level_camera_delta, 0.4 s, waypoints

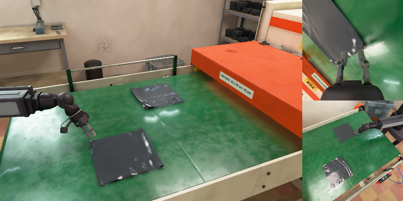R -272 663 813, 52 83 -20, -75 56 35, 23. Camera 1530, 0 51 86, 100 0 0

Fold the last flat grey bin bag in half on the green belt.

R508500496501500500484
